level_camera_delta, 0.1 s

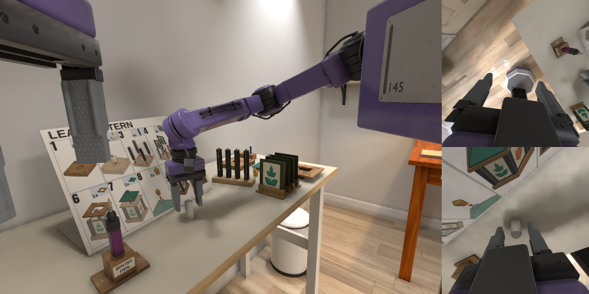R -101 275 552, 0 100 0, 89 0 45, 51. L -122 43 150, 0 100 0, -2 0 100, 94. Base. Camera 319, -1 22 98, 100 5 0

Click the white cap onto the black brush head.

R500510500501501501500 L500500500 B500500500
